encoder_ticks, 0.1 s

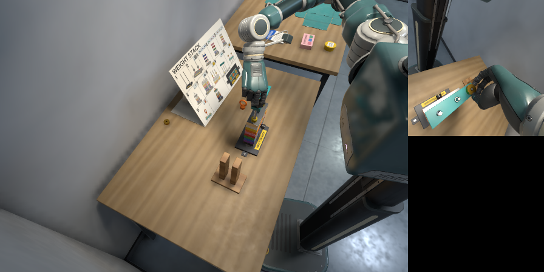R joints 82 85 -93 131 117 -65 -69, 305 -191 278, 1 1 -100, -27 96 1, 4, tips 11 36 122, 22 64 125, 5 46 117, -10 43 56, -22 41 51. Torso joints 765. Base. Camera 338 371 868, 15 -55 -82, -98 -21 -4
2985,3016,993,3542,3379,1305,1263,4,11,36,122,22,64,125,5,46,117,-10,43,56,-22,41,51,765,0,0,2048

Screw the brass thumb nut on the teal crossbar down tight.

2983,3031,992,3559,3372,1315,1287,0,21,78,95,20,39,114,5,41,115,-10,43,56,-21,41,51,765,0,0,2048
